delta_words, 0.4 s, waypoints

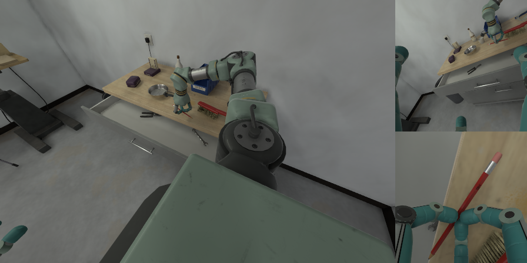R -91 550 627, -5 99 15, 66 -8 75, 3, tips 0 -13 132, 6 4 133, -7 4 132. L -383 275 24, 15 7 99, 99 7 -16, 142, tips 0 82 147, 71 -41 147, -71 -41 147. Camera 746, 0 77 64, 100 0 0

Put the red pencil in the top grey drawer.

R left 89 up 1 near 39 tipnear 2 cw 10 tipleft 2 close 3t500503499i496497497m503498497 L left 1 tipaway 0
